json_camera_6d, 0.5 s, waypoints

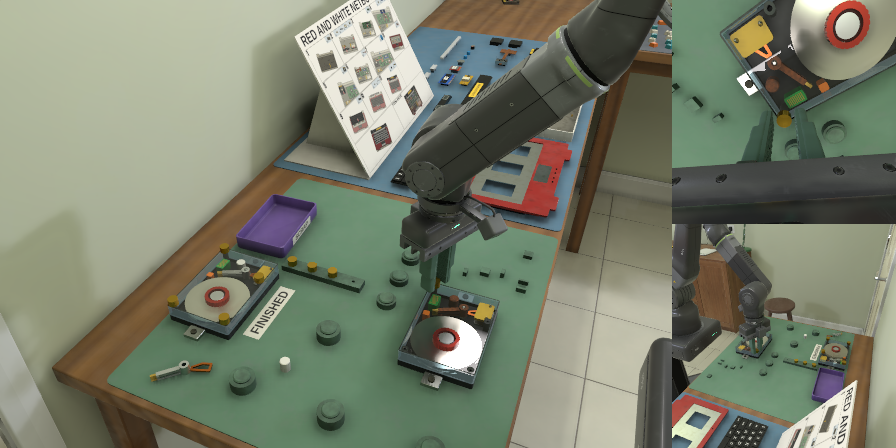R 145 78 858, 2 81 59, -77 39 -50, 21. Base. Camera 616, -2 -81 -59
{"arm": {"position": [0.145, 0.078, 0.858], "rotation": [0.633, 0.446, -0.632, -0.774, 0.386, -0.503], "gripper": 0.021}, "base": [0.000, 0.000, 0.000]}

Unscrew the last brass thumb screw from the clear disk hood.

{"arm": {"position": [0.146, 0.078, 0.858], "rotation": [-0.491, 0.519, -0.700, -0.871, -0.275, 0.408], "gripper": 0.021}, "base": [0.000, 0.000, 0.000]}
